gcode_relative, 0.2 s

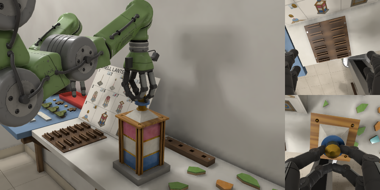R 478 56 271, -1 0 -100, 36 -93 0, 20, tips 19 -18 145, 18 19 146, -18 4 140, -18 -5 140. L 359 402 223, 0 0 -100, 0 -100 0, 126, tips 18 74 147, 18 -74 147, -18 -74 147, -18 74 147. Base. Camera 79 -736 561, 44 84 -30, 89 -46 1

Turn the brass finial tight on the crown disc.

T1 G91 G1 X-1.0 Y4.6 Z-0.4 A-0.1 B0.1 C-12.6 S5.6
